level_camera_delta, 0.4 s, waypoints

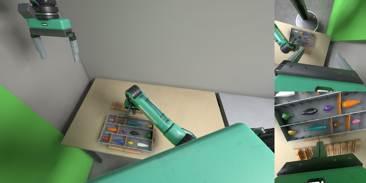R -20 734 419, 0 100 0, -99 0 16, 1. L -280 268 384, -5 96 -28, -100 -2 9, 110. Base. Head -19 50. Camera 1648, 0 77 63, 100 0 0

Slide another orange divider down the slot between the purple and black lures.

R466505405499501500499 L500500499500500500500 B500500500
